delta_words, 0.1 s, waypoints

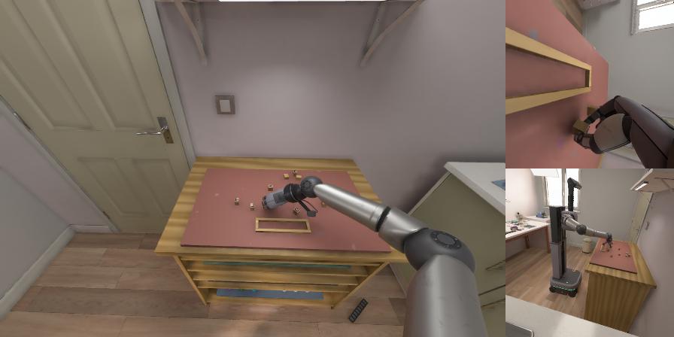R 62 553 438, -20 82 54, -94 0 -35, 6, tips 13 26 105, 13 52 105, 5 37 59, -8 34 52. Base. Head 0 40. Camera 1443, 0 64 76, 100 0 0

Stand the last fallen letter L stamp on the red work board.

R right 2 down 3 near 3 tipaway 0 close 3t500502500i500498499m500500501r500500500 B500500500 E500500
